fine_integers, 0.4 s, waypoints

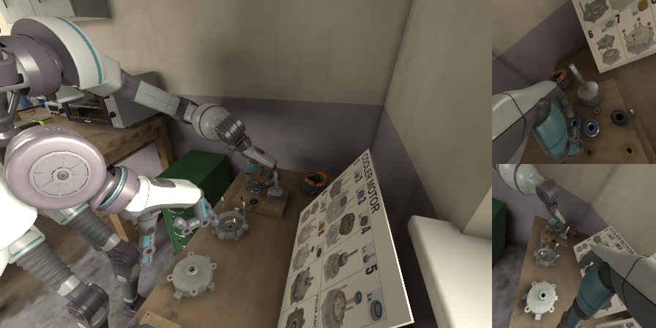R 592 -107 196, 0 0 -100, 58 82 1, 85, tips 21 -14 152, 22 129 153, 8 54 93. L 651 325 26, -4 -1 -100, -95 -30 4, 12, tips 25 -34 134, 26 -79 136, 9 -55 79. Base. Camera 811 -359 535, -27 82 -51, 96 28 -4
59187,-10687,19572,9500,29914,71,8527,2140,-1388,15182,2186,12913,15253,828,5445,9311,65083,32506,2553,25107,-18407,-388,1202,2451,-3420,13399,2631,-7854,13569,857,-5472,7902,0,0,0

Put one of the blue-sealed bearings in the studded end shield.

59163,-10630,19611,9501,29915,69,7442,2144,-815,15288,2171,11535,15427,813,5443,9291,65083,32506,3153,25101,-18402,-401,0,2480,-4527,12939,2818,-6702,13102,856,-5567,7837,54,-44,-1
